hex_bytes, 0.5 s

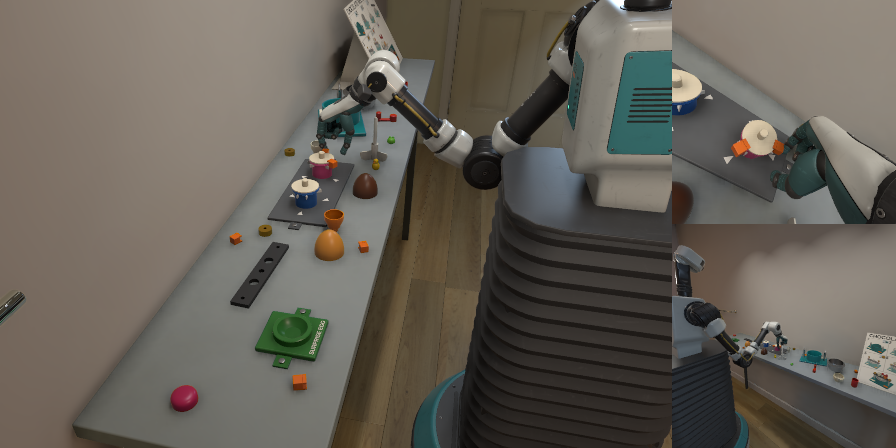R -5 546 1175, -1 100 -6, -97 0 25, 15, tips 15 26 124, 14 69 126, 6 43 74, -10 40 66, -22 39 60. Base. Camera 1403, 0 55 84, 100 0 0

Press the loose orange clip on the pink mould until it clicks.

7297F279D800800800DA38008008008067F27FA800800800800800800800800800800806809
